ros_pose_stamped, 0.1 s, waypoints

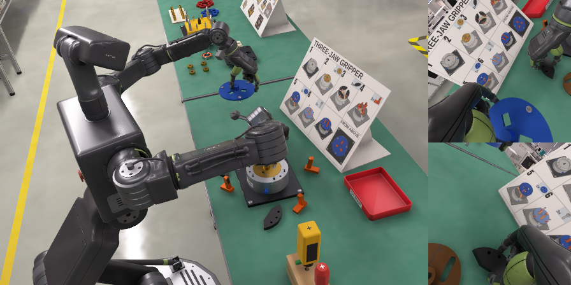R 552 31 15, 0 1 -100, 85 52 0, 22, tips 15 22 124, 15 74 126, 7 44 74, -10 40 66, -21 39 60. L 563 231 151, -14 9 -99, -80 57 16, 48, tips 15 -4 125, 15 -90 126, 6 -45 63, -10 -43 56, -22 -42 51. Base. Camera -37 -978 1003, 27 73 -63, 89 -44 -12
right_pose: {position: {x: 0.5516, y: 0.0309, z: 0.0150}, orientation: {x: -0.489, y: -0.872, z: -0.002, w: 0.003}}
right_gripper: {position: 0.0224}
right_thumb: {thumb_x: 0.0150, thumb_y: 0.0216, thumb_z: 0.1242}
right_index: {index_x: 0.0147, index_y: 0.0740, index_z: 0.1256}
right_middle: {middle_x: 0.0067, middle_y: 0.0439, middle_z: 0.0739}
right_ring: {ring_x: -0.0098, ring_y: 0.0401, ring_z: 0.0662}
right_little: {little_x: -0.0211, little_y: 0.0387, little_z: 0.0598}
left_pose: {position: {x: 0.5626, y: 0.2310, z: 0.1514}, orientation: {x: 0.458, y: -0.885, z: -0.073, w: 0.039}}
left_gripper: {position: 0.0482}
left_thumb: {thumb_x: 0.0147, thumb_y: -0.0041, thumb_z: 0.1247}
left_index: {index_x: 0.0149, index_y: -0.0897, index_z: 0.1255}
left_middle: {middle_x: 0.0063, middle_y: -0.0447, middle_z: 0.0628}
left_ring: {ring_x: -0.0104, ring_y: -0.0427, ring_z: 0.0563}
left_little: {little_x: -0.0218, little_y: -0.0416, little_z: 0.0514}
base: {forward: 0.0000, left: 0.0000, turn_left: 0.000}

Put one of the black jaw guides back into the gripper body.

right_pose: {position: {x: 0.5508, y: 0.0304, z: 0.0147}, orientation: {x: -0.490, y: -0.872, z: 0.004, w: 0.000}}
right_gripper: {position: 0.0059}
right_thumb: {thumb_x: 0.0150, thumb_y: 0.0232, thumb_z: 0.1242}
right_index: {index_x: 0.0146, index_y: 0.0675, index_z: 0.1257}
right_middle: {middle_x: 0.0067, middle_y: 0.0439, middle_z: 0.0740}
right_ring: {ring_x: -0.0099, ring_y: 0.0402, ring_z: 0.0656}
right_little: {little_x: -0.0208, little_y: 0.0386, little_z: 0.0598}
left_pose: {position: {x: 0.5627, y: 0.2316, z: 0.1520}, orientation: {x: 0.461, y: -0.883, z: -0.074, w: 0.038}}
left_gripper: {position: 0.0336}
left_thumb: {thumb_x: 0.0169, thumb_y: -0.0240, thumb_z: 0.1237}
left_index: {index_x: 0.0161, index_y: -0.0683, index_z: 0.1246}
left_middle: {middle_x: 0.0063, middle_y: -0.0448, middle_z: 0.0627}
left_ring: {ring_x: -0.0106, ring_y: -0.0430, ring_z: 0.0561}
left_little: {little_x: -0.0212, little_y: -0.0409, little_z: 0.0515}
base: {forward: 0.0001, left: -0.0004, turn_left: -0.001}
